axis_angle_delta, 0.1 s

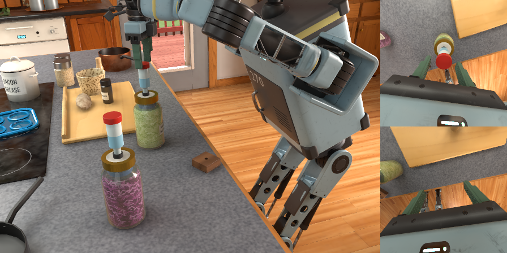R 449 -277 263, 0 -1 -100, 1 -100 1, 94. L 509 -6 282, 0 0 -100, -52 -85 0, 60. Base. Camera 668 1030 592, -24 -86 -46, -96 29 -3

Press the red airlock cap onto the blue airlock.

right position: -0.1 0.0 0.1
left position: -0.8 1.5 2.5; rotation: -0.84 -0.49 0.21 0.1
base: 0.0 0.0 0.0
